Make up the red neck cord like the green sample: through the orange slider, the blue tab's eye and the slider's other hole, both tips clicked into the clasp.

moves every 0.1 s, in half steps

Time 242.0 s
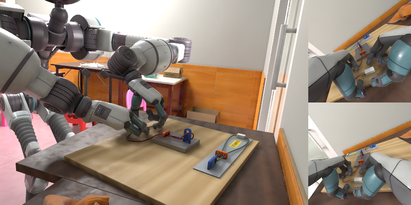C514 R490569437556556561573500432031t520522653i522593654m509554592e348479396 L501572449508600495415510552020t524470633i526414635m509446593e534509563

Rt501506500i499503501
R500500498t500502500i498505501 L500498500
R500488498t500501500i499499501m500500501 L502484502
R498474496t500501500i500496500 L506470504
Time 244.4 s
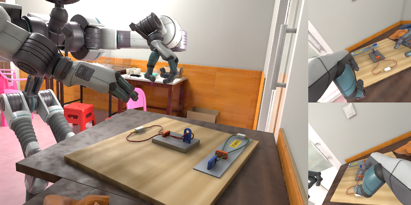C514 R481540425556553563575500433023t521528653i522588655m509554593e328466401 L508539478485597479419500559020t524470633i526414635m509446593e536498614

hold
hold
hold
hold
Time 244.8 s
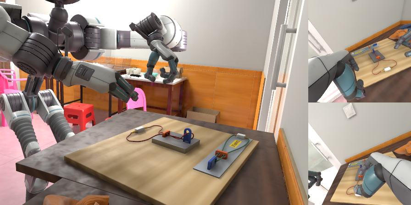C514 R481540425556553563575500433023t521528653i522588655m509554593e328466401 L508539478485597479419500559020t524470633i526414635m509446593e536498614

done
